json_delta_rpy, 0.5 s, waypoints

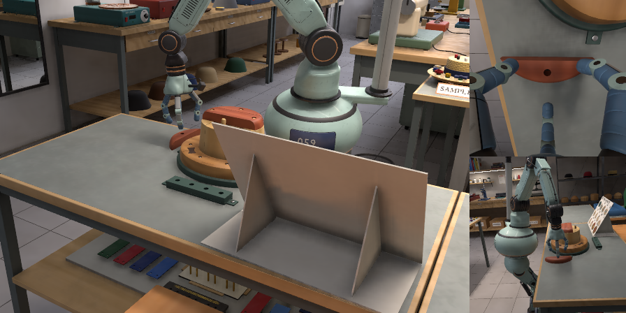R 100 -420 71, 4 11 -99, 63 -78 -6, 84, tips 0 -50 147, 43 25 147, -43 25 147. Base. Camera 1563 -50 591, -91 -12 -39, -14 99 2

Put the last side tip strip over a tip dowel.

{"arm": {"position": {"x": 2.3, "y": 6.7, "z": -49.2}, "rotation": {"roll": -0.4, "pitch": -0.1, "yaw": -0.7}, "thumb": {"thumb_x": 0.0, "thumb_y": 0.7, "thumb_z": -0.1}, "index": {"index_x": 0.0, "index_y": -0.3, "index_z": -0.1}, "middle": {"middle_x": -0.3, "middle_y": 0.1, "middle_z": 0.0}}, "base": {"forward": 0.0, "left": 0.1, "turn_left": 0.0}}
